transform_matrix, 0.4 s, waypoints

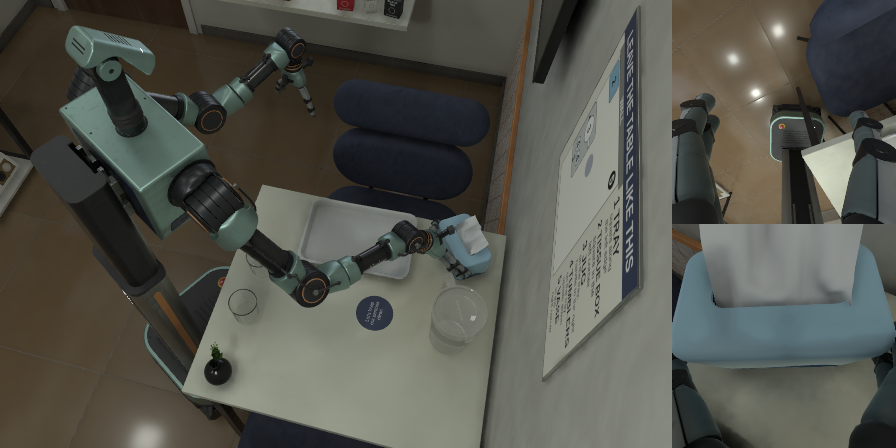R 605 -550 52, 63 -29 -72, -42 -91 0, 126, tips 0 -94 132, 12 96 133, -12 89 137. L 609 126 172, 0 0 -100, 0 -100 0, 126, tips 0 75 145, 12 -74 147, -12 -74 147. Base. Camera -204 -904 1580, 35 37 -86, 71 -70 -1
right matrix: 0.653 -0.420 0.630 0.605 -0.299 -0.908 -0.295 -0.550 0.695 0.004 -0.719 0.052; gripper: 0.126; thumb: 0.000 -0.094 0.132; index: 0.012 0.096 0.133; middle: -0.012 0.089 0.137
left matrix: 1.000 0.001 -0.002 0.609 0.001 -1.000 0.002 0.126 -0.002 -0.002 -1.000 0.172; gripper: 0.126; thumb: 0.000 0.075 0.145; index: 0.012 -0.074 0.147; middle: -0.012 -0.074 0.147
base: 0.000 0.000 0.000

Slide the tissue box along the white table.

right matrix: 0.555 -0.638 0.533 0.625 -0.458 -0.770 -0.444 -0.566 0.694 0.002 -0.720 0.051; thumb: 0.000 -0.090 0.135; index: 0.012 0.093 0.134; middle: -0.012 0.088 0.137
